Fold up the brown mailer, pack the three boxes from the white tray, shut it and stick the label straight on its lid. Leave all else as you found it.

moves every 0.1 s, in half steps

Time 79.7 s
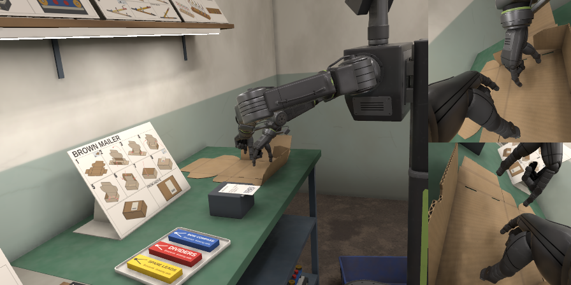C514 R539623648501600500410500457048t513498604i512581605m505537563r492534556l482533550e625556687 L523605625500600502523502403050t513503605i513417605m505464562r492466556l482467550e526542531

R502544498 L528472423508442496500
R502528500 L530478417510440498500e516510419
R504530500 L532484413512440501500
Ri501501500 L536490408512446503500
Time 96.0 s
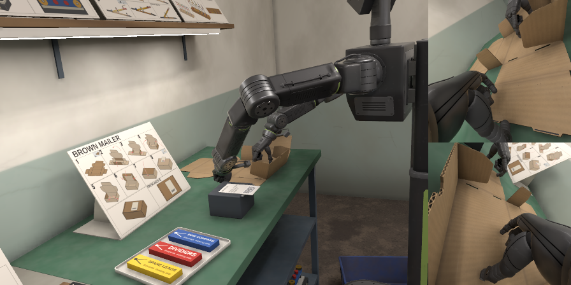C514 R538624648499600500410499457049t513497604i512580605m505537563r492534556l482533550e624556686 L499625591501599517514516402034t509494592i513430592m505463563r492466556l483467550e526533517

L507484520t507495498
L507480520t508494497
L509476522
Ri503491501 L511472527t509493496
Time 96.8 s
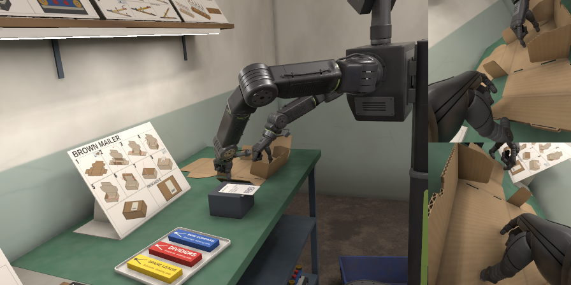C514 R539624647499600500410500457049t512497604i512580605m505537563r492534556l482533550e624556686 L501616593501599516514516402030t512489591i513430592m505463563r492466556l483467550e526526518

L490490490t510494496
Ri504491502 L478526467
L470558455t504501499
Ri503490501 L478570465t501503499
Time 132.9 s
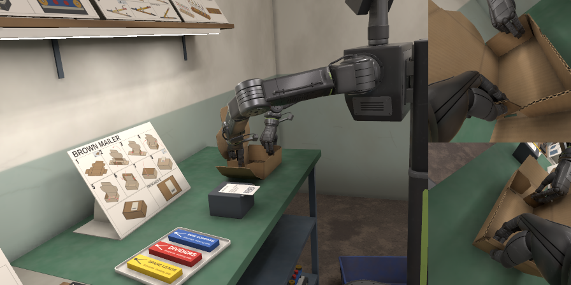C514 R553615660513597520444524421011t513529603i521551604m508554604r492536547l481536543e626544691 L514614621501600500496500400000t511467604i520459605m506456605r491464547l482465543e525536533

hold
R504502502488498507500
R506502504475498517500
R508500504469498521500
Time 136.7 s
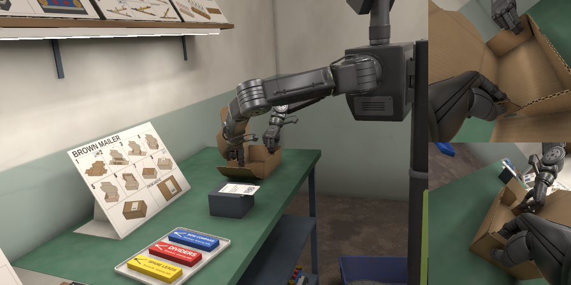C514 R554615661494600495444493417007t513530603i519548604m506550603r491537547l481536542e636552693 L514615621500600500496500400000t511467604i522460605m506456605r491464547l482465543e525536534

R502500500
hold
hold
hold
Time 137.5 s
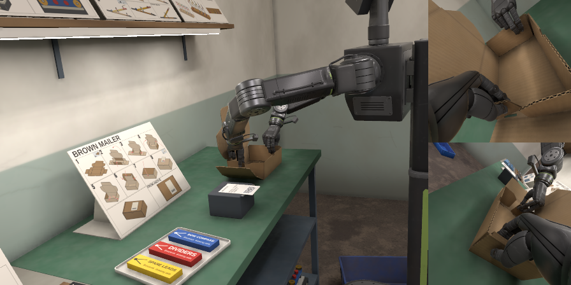C514 R554614661495600494444492417007t512530603i519549604m506550604r491537547l481536542e637552693 L514615621501600500496500400000t511467604i522460605m506456605r491464547l482465543e525536533

hold
hold
Li496514493
hold
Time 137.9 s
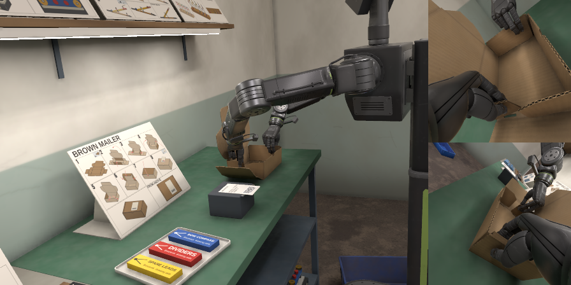C514 R554614661495600494444492417007t513530603i519548604m506550604r491537547l481536542e637552693 L514615621500600500496500400000t510467604i519459605m506456605r491464547l482465543e525536533

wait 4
R502506502
R502512502
R502516504
R502518504
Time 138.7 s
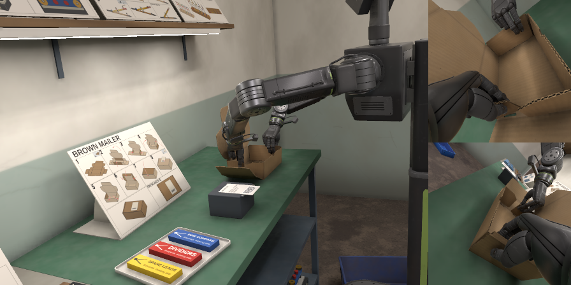C514 R554615661495600494444492417006t513530603i519548604m506550603r491537547l481536542e637552693 L514614620500600500496500400000t510467604i521460605m506456605r491464547l482465543e525536533

R502522504 Li495512494
R502526502
R502528502
R504530504
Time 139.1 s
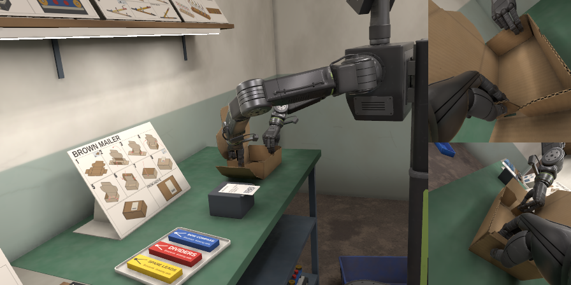C514 R553615661494600495445492417006t513530603i519548604m506549603r491537547l481536542e637552693 L514614620500600500496500400000t510467604i520459605m506456605r491464547l482465543e525536534

R504530504
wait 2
R504532502t503522490i499493497m499494497
Rt502517493i500496498m499496498
Rt501513495i500498499m499498499
Rt501511497i500499500m500499500
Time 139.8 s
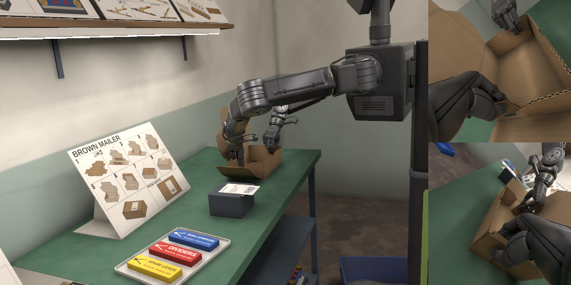C514 R553615661493600495445492417007t513529603i519548603m505549603r491537547l481536542e637552693 L514614620500600500496500400000t510467604i520459605m506456605r491464547l482465543e525537534

R504532504t501509498i499500500m500501500
Rt501508498i500501500
Rt501508498m500501500
Rt501508498
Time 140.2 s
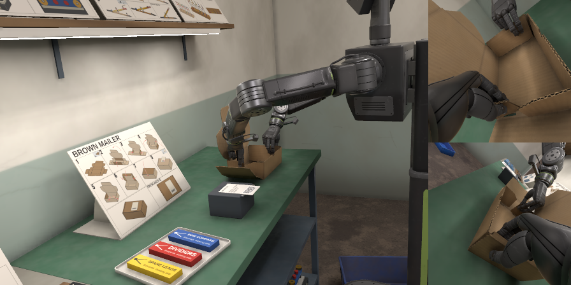C514 R553615660493600495445492417012t513527604i519550604m505552604r492537546l481536542e637552693 L514614620500600500496500400000t510467604i520459605m506456605r491464547l482465543e525537534

Rt501507498i500500501
hold
hold
Ri500499499m499500500r500500502l500499501 Lt511467480m497521485
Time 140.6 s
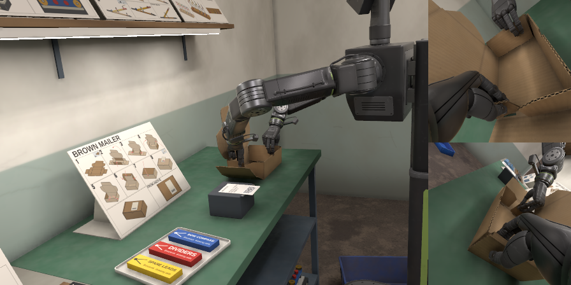C514 R553615660493600495445492417013t513526604i519551605m505552604r492536545l481536542e637553693 L514614620500600500496500400000t510467604i520459605m506456605r491464547l482465543e525536534

Rt501507498
R506522502502502490500t502516495i499495498m500495499r500499503l501499502
R504510500513502483500t503527489i498489496m500490496
R504508498523502475500t504532484i498486494m500487494l501500500e464466498
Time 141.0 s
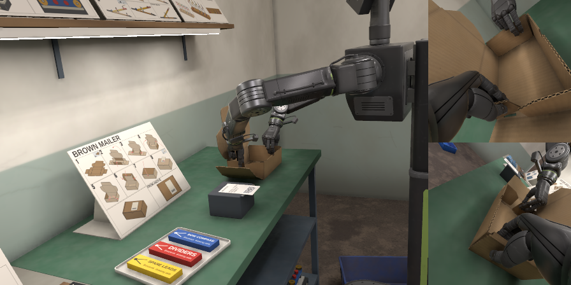C514 R553615661497600500444498417007t512529604i519547603m505549603r492536546l482534544e636551693 L514615621500600500495500400000t511467604i520459605m506456605r491464547l482465543e525537534

R502512496529502473500t504532484i498487495m499488494r500500502
R500518496525502477500t505531484r500500501
R502522496517502483500
R502524498
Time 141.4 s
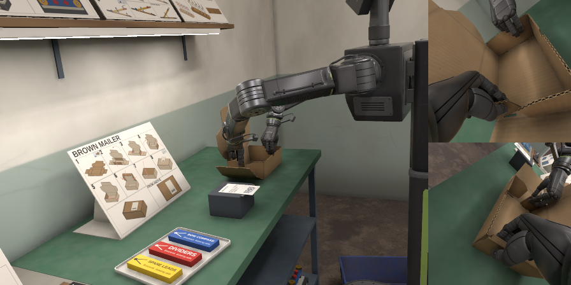C514 R553616660508599513444515418004t511529604i518545603m504547602r492536546l482535543e629546692 L514615621500600500496500400000t511467604i520459605m506456605r491464547l482465543e525536533

R504528502498502498500
R504528502
hold
hold
hold
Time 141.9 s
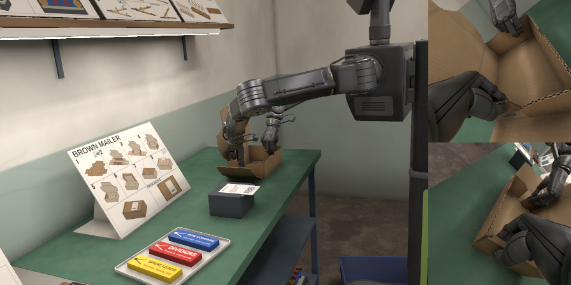C514 R553616660507599513444514418004t511529604i518544602m504546601r492536546l482535543e629546692 L514615620500600500496500400000t511467604i520459605m506456605r491464547l482465543e525536534

Rt505529485i500493497m501493497
R504528502t504523490i500497499m501496499
Rt503519493i500499500m501498501
Rt503516495i500501501m500500502
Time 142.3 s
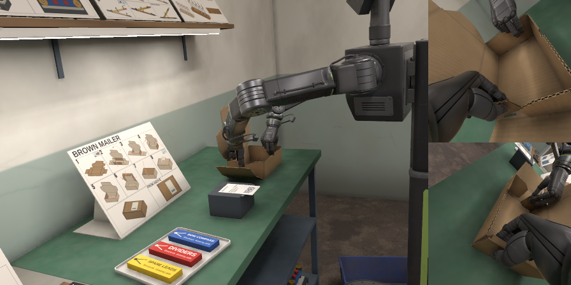C514 R553616660507599513444515418005t511528604i518544603m505546602r492536545l482535543e629546692 L514615620500600500496500400000t511467604i520459605m506456605r491464547l482465543e525537534

R506528502t502514496i501501501m500502502l500501500
Rt502512497i501502501
Rt502511496m500502500
Rt502511497i500502500
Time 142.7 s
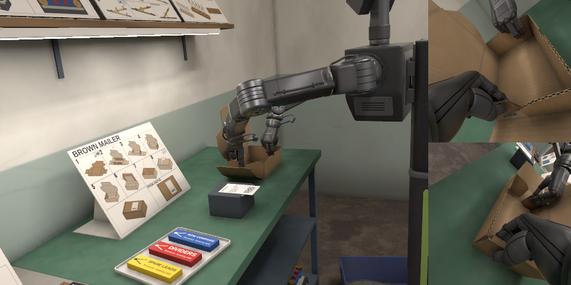C514 R553617660506599514444515418009t512526604i519547604m505548603r492536544l481535543e629547692 L514614620500600500496500400000t511467604i520459605m506456605r491464547l482465543e525536533

Rt502510497m500501500
hold
Rm500501501
Rt502509498i500501501
hold
Rl500499500
R500500502500500500500r499500504 L500500502t509467480i496512494
Rl501499501
hold
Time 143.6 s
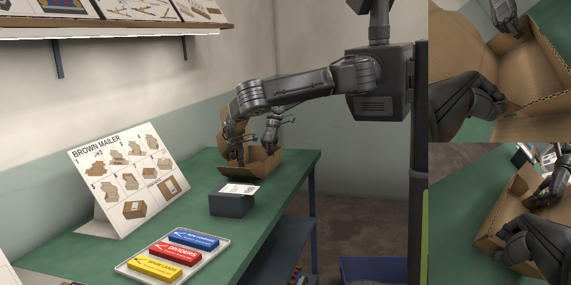C514 R553617660506599515444516418010t512526605i519548605m505550604r492536544l481535543e629546692 L514615621501600500496500400000t511467604i519459605m506456605r491464547l482465543e525536533

Rr500500503
Rt501508498i500499499
Lt509468482
R504514500494502498500 L504502498t508474487i499509496m498518488
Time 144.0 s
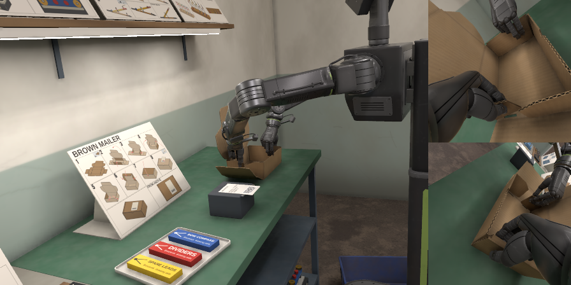C514 R553616660506599515444515418010t512527605i519549604m505551605r492536546l482534544e629546692 L514614621501600500496500400000t510467604i518459605m506456605r491464547l482465543e525536533

R508526500492502496500 L506502494t508479491i500506498m498516490
R510530500490502494500 Lt508482493i501504498m498513492
L504502496500500502500t507485495i501503499m499511494
Lt506487496m499510495
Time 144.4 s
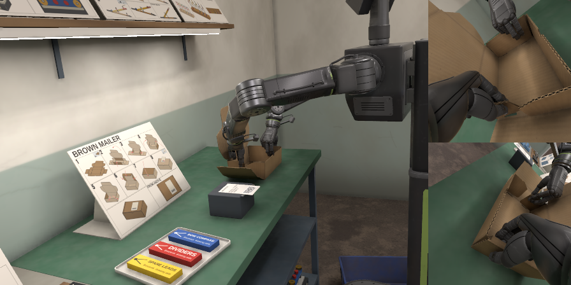C514 R553617660507599512444514418012t511525605i519548604m505550604r492536544l482534544e629547692 L515614620500600500496500400000t511468604i520459605m507456605r491464547l482465543e525536533

Lt506487496i500501500m498509496
L502502502500500500500t506488496m497508496
Lt506489496
L502502502m498508496
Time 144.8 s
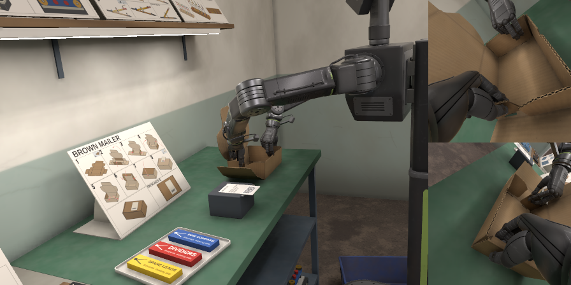C514 R553617660507599512444514418012t511525605i519548604m505550604r492536544l482534544e629547692 L515614620500600500495500400000t511468604i520458605m505455606r491464547l482465543e525536533

Lt505490497m500508496
R512522505494502498500t502516496i500498500m500498499r500500505 Lm500507496
R512506505492502500500t504526489i499493497m499493496l500500501
R512494505486502503500t506536481i498487494m499488493r500500504 Li500501499
R512492505478502509500l500501500 Lt505491497r500500501
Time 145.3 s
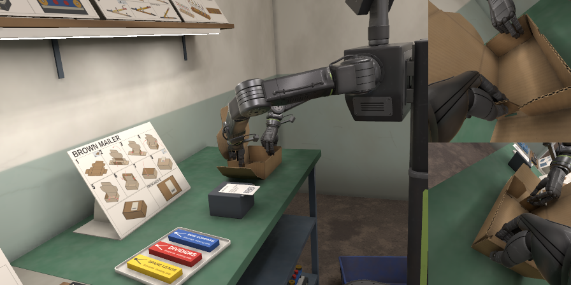C514 R553616660506599509444511418007t511527604i519545603m505548603r492536546l482534544e630548692 L515614620500600500495500400000t511468605i520459605m505455605r491464547l482465543e525536533

R510492506471502515500t506535482m499488494r500500502l500501499 Lt504491497
R508494506469504517500t506536481i499494498m500494498
R506496506471504517500m500495498r500499500l500500499
Rt507537480i499495498
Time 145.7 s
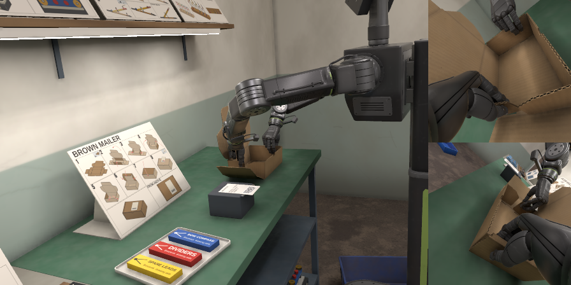C514 R554615660497600496444495417005t511526605i519542602m505544602r492537548l481535543e636551693 L515614620500600500495500400000t510468605i520460605m505455605r491464548l482465543e525536533

Rr500499499
Ri499494497
Rr500499499
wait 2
R502506502
R502510502
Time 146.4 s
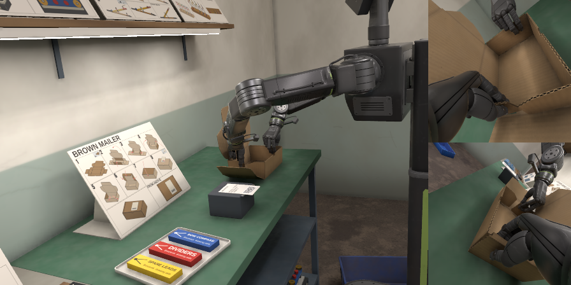C514 R554615661495600494444492417005t511526605i519542603m505544602r491538548l481535543e637552693 L515614620500600500495500400000t510468605i520460605m505455605r491464548l482465543e525536533

R502514502
R502518502
R502520502
R502524502t506536481i498493496m500493495
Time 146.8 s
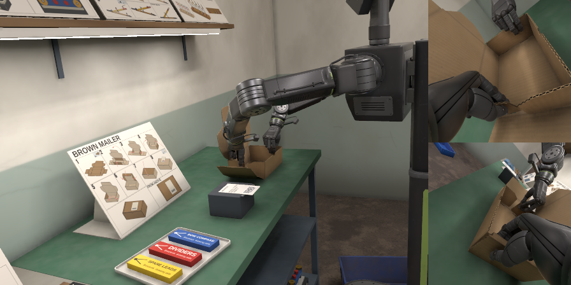C514 R554615661494600494444492417005t511526605i519542602m505544602r491538548l481535543e637552693 L515614620500600500495500400000t510468604i520460605m505455605r491464548l482465543e525536533

R502526502
R502528502m499493496
hold
R504528504
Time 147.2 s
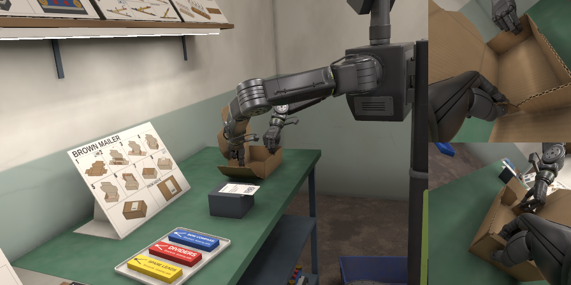C514 R554616660494600495444492417005t511526605i518542602m505544601r491538548l481535543e637553693 L515614620500600500495500400000t510468604i520460605m505454605r491464548l482465543e525536533

hold
hold
R504526502496502494500 L500500502t504493498i500499500m500506497
R504526500500504492500e488500497 Lt501497499m500502499
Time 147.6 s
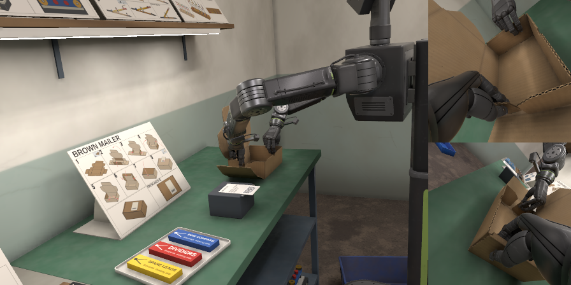C514 R554616661495600496444493417004t511526605i518542602m504544602r491538548l481535543e637553693 L515614620500600500495500400000t510468604i520460605m506455605r491464548l482465543e525536533

R504524498503504488500 L500498502t500501500m500499500
R506524496505504488500r500499499 L500496502t500501500i500498501
R506524496502502490500 L500492502t501502500i500497501m500498500
L502484500t501499500i501498501m499500500
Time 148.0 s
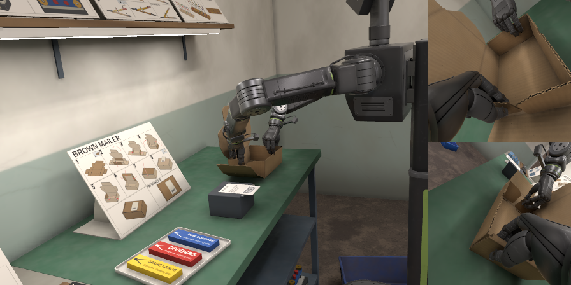C514 R554616661499600500443499418004t511526605i518542602m504544601r491537546l481535543e635550693 L515614620500600500495500400002t509471605i519459605m505453605r491464548l482465543e524536533

L508462496t501502500i500496501m500497500
L516440493t501507500i501486502m500492500r500500501l500500501
L523422489t502513500i501484501m500486500r500503503l500502504e499452472
L525420487t502500500i500496499m500498500r500501503l500501503e501452470
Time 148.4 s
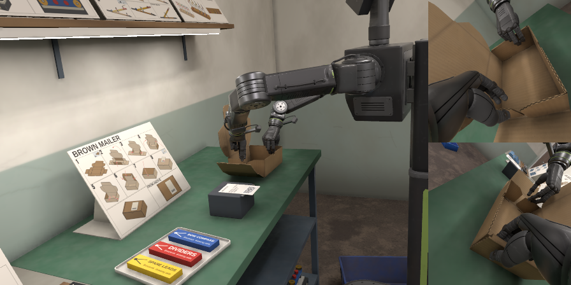C514 R554616661500600501443500418004t511526605i518542602m504544601r491537546l481535543e634550693 L517604619499600500496500400022t511479605i521446607m505443605r491465550l482466545e524531529

L519438479502496498500t502502500i500497499m500498500r500503504e504462464
L514458467506492496500t501505500i499494499m500496500l501500501e506478452
Re498510496 L509472438512484495500t501513500i500486500m500488500r500501503l501500501e516488419
L510472414520478493500t500517500i500482500m500484500e527496387
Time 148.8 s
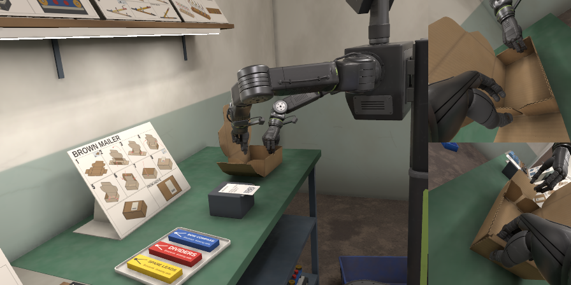C514 R554616661500600500443500418004t511526605i518542602m504544601r491537546l481535543e634549693 L520597612501600505501505400035t513485605i520438606m505437606r492467553l482467547e525526521

L513470393524472491500t500518500i500482500m500482500l500500501
L516468381529468489500t500519500i500482500m500482500r500500501l500500501
L514480375527466487500t500518499i500483499m500482500r500500501l500500501
L512492374527466487500i500488498l500500501
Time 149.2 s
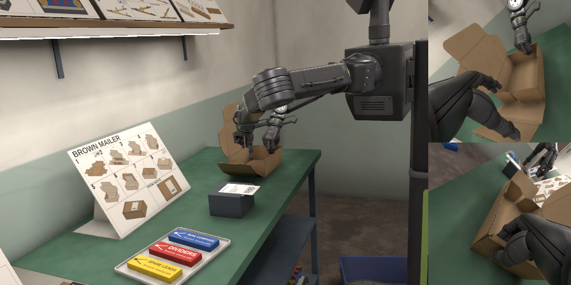C514 R554616661500600501443500418004t511526605i518542602m504544601r491537546l481535543e634549693 L522592593504598520520519404080t512507604i520415606m505415606r492467555l482467548e534527497

L506512378521466489500i500493498m500493499l500500501
L501528386517468489500l500500501
L498532408512474491500i500497499
L497528434508480494500
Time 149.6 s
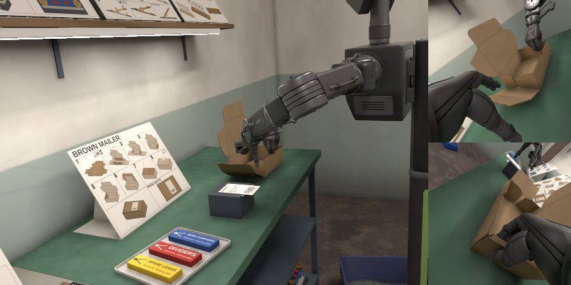C514 R554616661500600501443500418004t511526605i518542602m504544601r491537546l481535543e634549693 L522596576505595531537527411081t512511603i520413605m505410605r492467555l482467549e549530479

L498518462
hold
L500504494500498498500
hold
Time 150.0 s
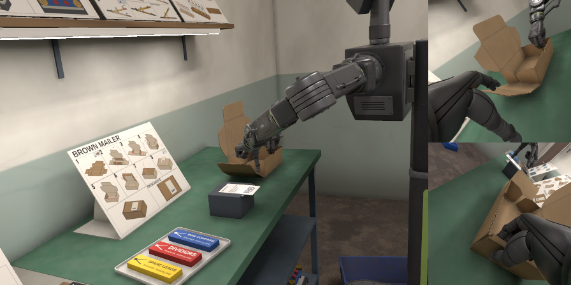C514 R554616661500600501443500418004t511526605i518542602m504544601r491537546l481535543e634549693 L522597573504595532540528413081t512511603i520411604m505410605r492467555l482467549e552531476

hold
hold
hold
L500502502502496500500t500498500i500501500m500502500l501501501
L500504502504490500500t500492502i500504501m500505501l501501500
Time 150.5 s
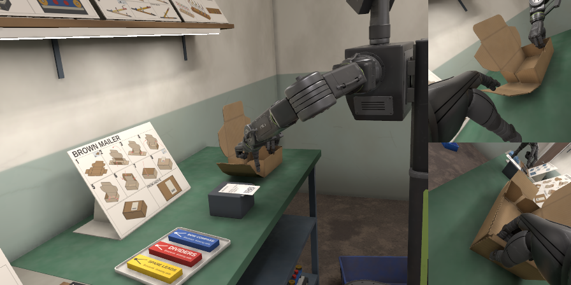C514 R554616661500600501443500418004t511526605i518542602m504544601r491537546l481535543e634549693 L522597573505594532541528413081t512511603i520411604m505410605r492467555l482467549e552531476

L500508500506482498500t500496501i500502500m500503500l500500501
L500510500508474496500t500500501i500498499m500501500
L502512500510470496500
L502512500512464497500
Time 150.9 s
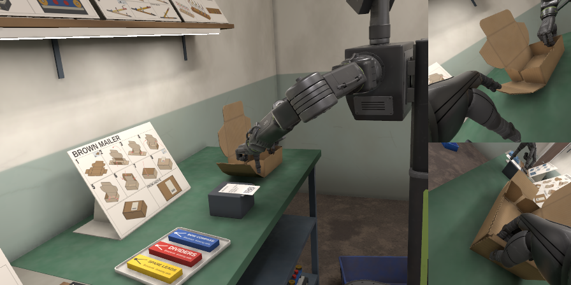C514 R554616661500600501443500418004t511526605i518542602m504544601r491537546l481535543e634549693 L521599572502593536552530420080t512508604i520417606m505413605r492467555l482467550e553531475

L500512502514462497500
L500512504518458497500
L500512506518456495500
L500512506520456495500
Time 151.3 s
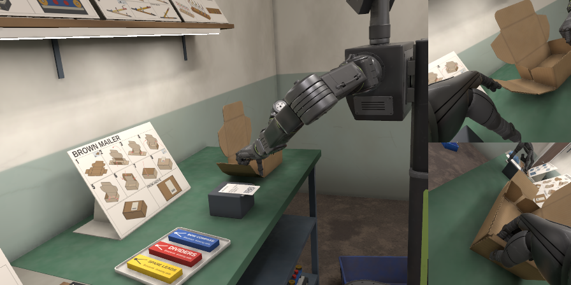C514 R554616661500600501443500418004t511526605i518542602m504544601r491537546l481535543e634549693 L521602573495590543569534436080t512508604i520416606m505413605r492467555l482467550e552533476

L500514504518456495500
L500516502518456497500
L502516502516454497500
L502516502516454497500
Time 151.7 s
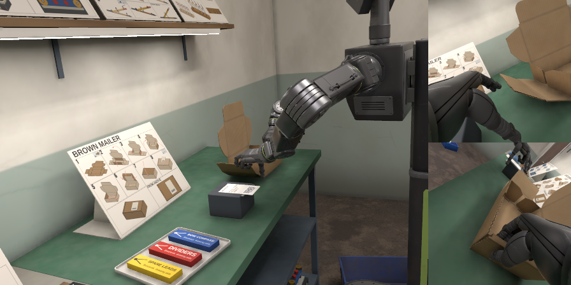C514 R554616661500600501443500418004t511526605i518542602m504544601r491537546l481535543e634549693 L521604573487586549582538456080t512508604i520416606m505413605r492467555l482467550e549535479

L502518504516456495500t500499500i500498499m500501500
L504522506514458495500
L506530510512462495500e462534548
L509540520510470494500m500501500
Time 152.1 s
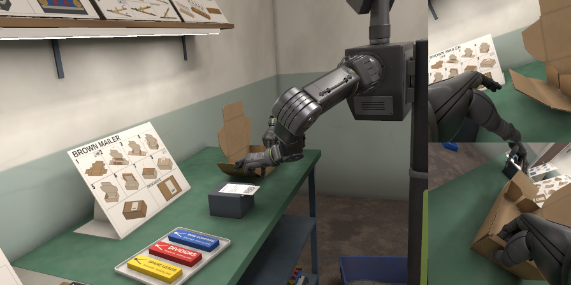C514 R554616661500600501443500418004t511526605i518542602m504544601r491537546l481535543e634549693 L521607574476582552591538484078t513507604i519418606m505414605r492467555l482467550e545541485

L511548529506480494500
L513546531
L515534531t500501500i501496499m500499500e486540537
L520512537500498504500e492542534
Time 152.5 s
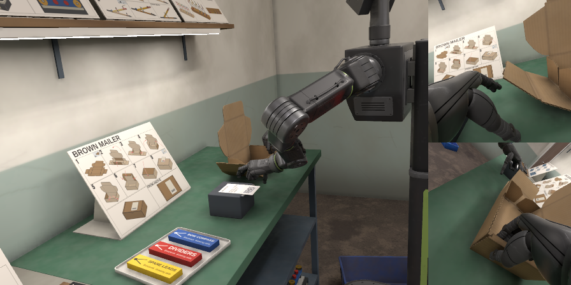C514 R554616661500600501443500418004t511526605i518542602m504544601r491537546l481535543e634549693 L523614578473581552593536493079t513507604i519418606m505415605r492467555l482467550e540547493

L526492545500498508500t500501500i501495499m500498500e494544534
L531480554501496512500e494548538
L531476558501496512500t500501500i500498499e504560536
L533478560501496512500m500499500e527582523
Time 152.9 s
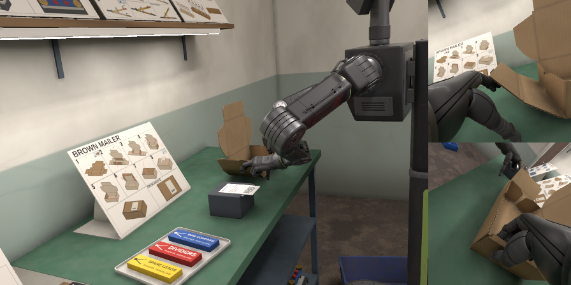C514 R554616661500600501443500418004t511526605i518542602m504544601r491537546l481535543e634549693 L527612586468579552591541495081t512508604i520414605m505413605r492467555l482467550e539555499

L531480558501496512500t500501500i500497499m500499500e553604513
L531482556501496512500t500501500m500499500e574616508
L528486551500494510500i500495498e583616514
L524490549498494510500e587610522
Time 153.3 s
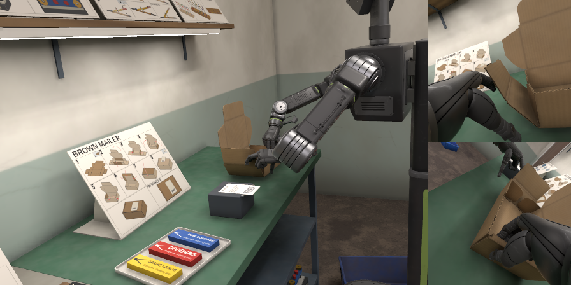C514 R554616661500600500443500418004t511526605i518542602m504544601r491537546l481535543e634549693 L531609595463577552589546496081t512509604i520413605m505412605r492467555l482467550e548572502

L522494547498492510500i500497499e587600532
L522496545496492510500e584592540
L520498543495490512500t500496501i501500500m500501500e582580546
L512498535493488518500t500491502i501504501m500503500r500499500l501500499e576568546
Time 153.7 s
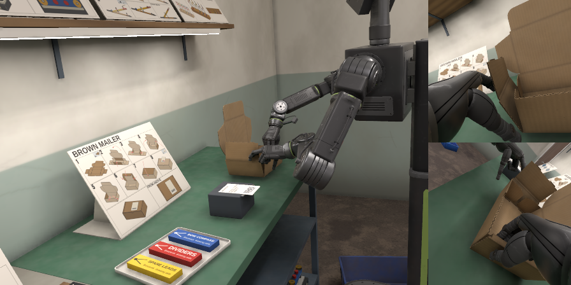C514 R554616661500600500443500418004t511526605i518542602m504544601r491537545l481535543e634549693 L535608602457576549587550499081t512509604i519410604m505412605r492467555l482467550e562588507

L505498526491486526500t500484503i500509503m500507501r500499498l501500498e572556545
L499498522491484530500t501473502i500515504m500513501r500500497e568548545
L497500520488482533500t501475500i500514503m500512500r500500498l500500498e564544547
L497500520488480535500t502471496i500517502m500514499r500500498l500500498e564540551
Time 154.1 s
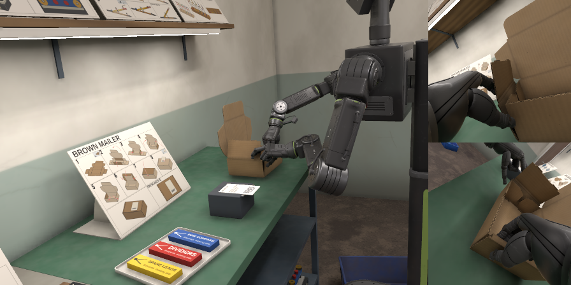C514 R554616661500600501443500418004t511526605i518542602m504544601r491537546l481535543e634549693 L535607607443572541579561503056t513489607i519419607m505421606r492466553l482467549e573596515

L501500522488486535500t501483497m500508499r500500498e558532545
L505500524487500529500t501495499i500504500m500501500r500500498l501500498e545520526
L507502524485514521500t500503501i500499500r500500499l500500499e530510505
L509504520485522511500t501505501i500497500r500500501l500500501e518504493
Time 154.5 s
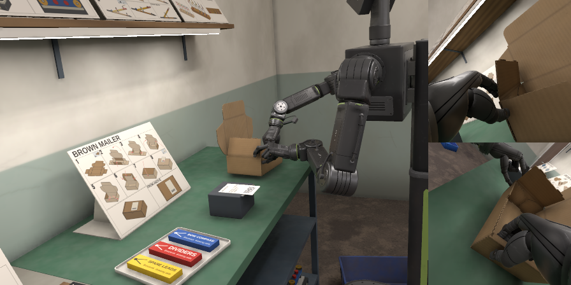C514 R554616661500600500443500418004t511527604i518542602m504544601r491536545l481535543e634549693 L535607610429562532566575500033t512474605i518428608m505429605r492466551l482467546e581600520

L507506518486524503500t501504501e513500487
L507508516486524499500t500503500i502500500m500499500e513500485
L505512516484526495500t500501500i501503501e509498482
L503516516483532485500t500502500i501503501m500499500
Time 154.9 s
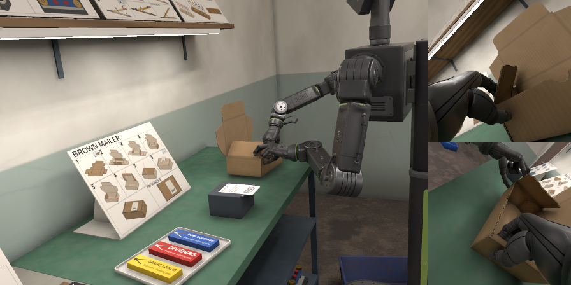C514 R554616661500600500443500418004t511527605i518542602m504544601r491537545l481535543e634549693 L536608613432564536564576487042t513478606i516421607m505427605r492466552l482467548e584601518

L503516514481532479500t500504500i502502501m500497500
L502512510487524481500i504503501m500497500
Li504503501
Li503504501
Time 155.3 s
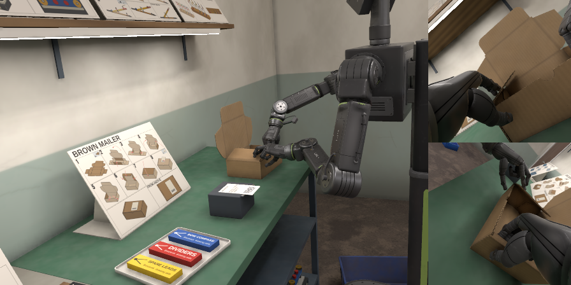C514 R554616660500600501443501418004t511526605i518542602m504543601r491537546l481535543e634549693 L537610614442572539567569473047t513482606i517421607m505424605r492466552l482467548e581599515

Li503504501
Li502505501m500501500
Li502505501
hold
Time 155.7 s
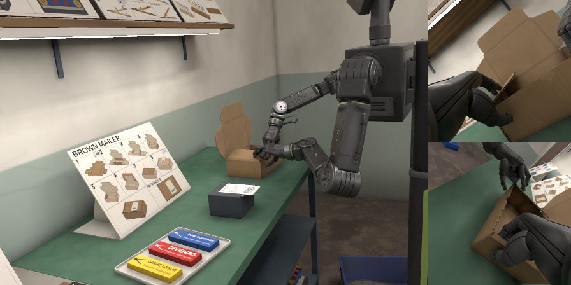C514 R554616660500600501444501417004t511526605i518542602m504544601r491537546l481535543e634549693 L537610614444573539568568471047t513482606i519421607m505424605r492466552l482467548e581599514

Li501505501
Li501506501
L496502502496510494500
L486500501487532479500
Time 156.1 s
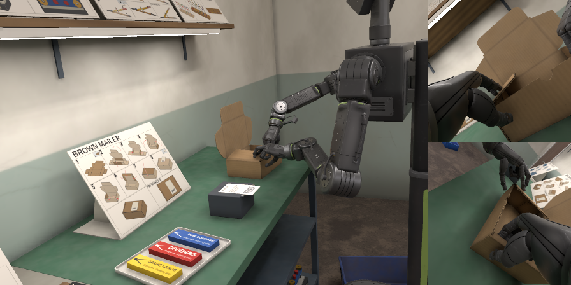C514 R554616660500600501444501417004t511527605i518542602m504544601r491537546l481535543e634549693 L537610614445573540568567471046t513482606i519422607m505424605r492466552l482467548e580599514

L480496499478550465500t500502500m500498500e394440453
L482492497472556457500e374422454
L488490493468558458500t500504500i500499500m500498500r500500501
L490492492468566464500t500508499i500493498r500500502l500500501
